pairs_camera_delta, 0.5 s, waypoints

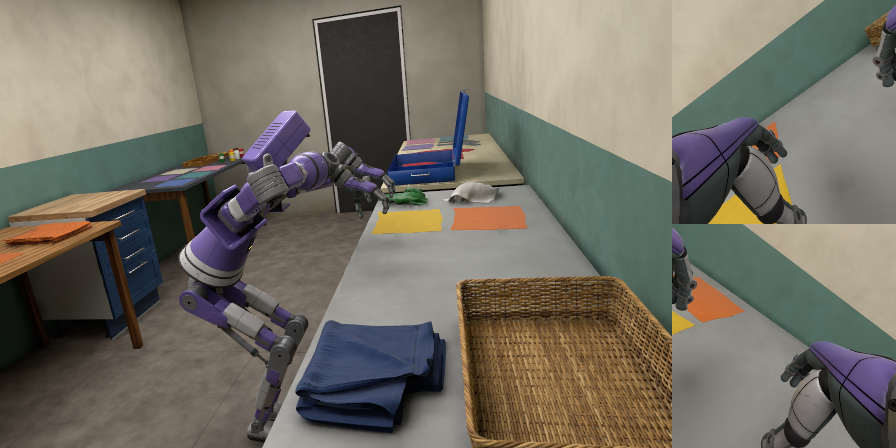R 125 -42 1617, 29 92 25, 94 -22 -27, 69, tips 15 5 125, 21 88 126, 4 89 125, -13 89 122. L 167 -103 1807, 29 93 23, -94 22 28, 69, tips 14 -5 125, 21 -89 126, 4 -89 125, -13 -90 122. Base. Camera 608, -12 -95 -28

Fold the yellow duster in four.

R: position x=+0 y=+0 z=+0 grip=+1 index index_x=+0 index_y=+0 index_z=+0 middle middle_x=+0 middle_y=+0 middle_z=+0 | L: position x=+0 y=+0 z=-1 grip=-1 thumb thumb_x=+0 thumb_y=+0 thumb_z=+0 index index_x=+0 index_y=+1 index_z=+0 middle middle_x=+0 middle_y=+1 middle_z=+0 ring ring_x=+0 ring_y=+0 ring_z=+0 | base forward=+3 left=+81 turn_left=+0.0
